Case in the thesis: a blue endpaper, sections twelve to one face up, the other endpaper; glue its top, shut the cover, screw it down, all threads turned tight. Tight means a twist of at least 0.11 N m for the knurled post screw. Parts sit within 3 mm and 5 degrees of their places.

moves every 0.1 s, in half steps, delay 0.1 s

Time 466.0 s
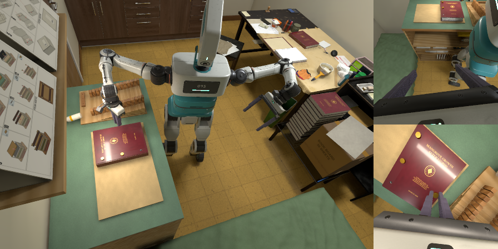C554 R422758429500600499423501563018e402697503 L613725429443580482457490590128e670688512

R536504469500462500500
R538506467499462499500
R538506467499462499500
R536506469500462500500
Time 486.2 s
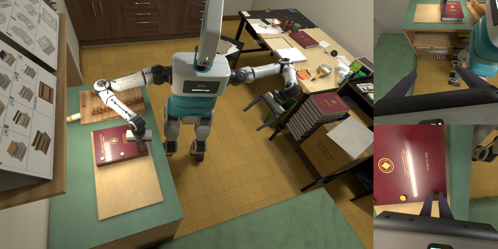C554 R458774397500600500600500499018e405708450 L613725429443580482457490590128e670688512

R501496499500610500500
R501496499499610501500
R501496499499610501500
R501496499499610499500e499496501
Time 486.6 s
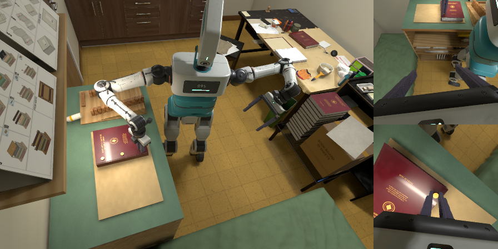C554 R459774397499600500566501425018e406709450 L613725429443580482457490590128e670688512

R501496499499610499500
R500496500500610500500
R500496500500610500500
R500496500500604500500
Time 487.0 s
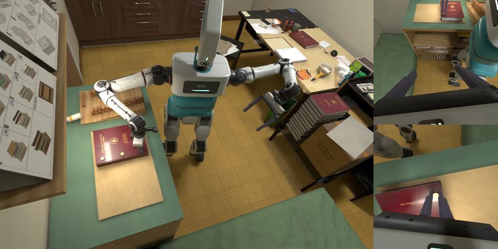C554 R459774397500600500489500401018e406709450 L613725429444580482457490590128e670688512

R500496500500564500500
R500496500500522500500
hold
hold
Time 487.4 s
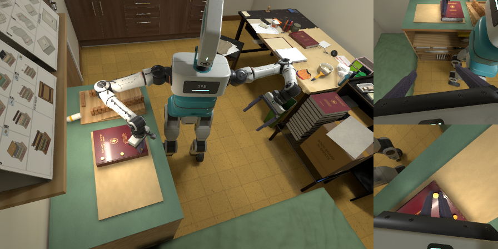C554 R459774397500600501452500412018e406709450 L613725429443580482457490590128e670688512

R500496500500500500510
hold
hold
hold
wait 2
